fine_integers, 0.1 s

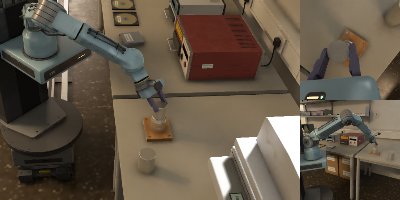R 749 -34 132, 68 -1 -74, -2 -100 0, 43. Base. Camera 1343 -963 1130, -42 62 -66, 78 62 8
74920,-3355,13196,29221,-223,11358,4300,0,0,0

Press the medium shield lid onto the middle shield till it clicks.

74960,-3387,12699,29234,-210,11218,3335,-9,9,0
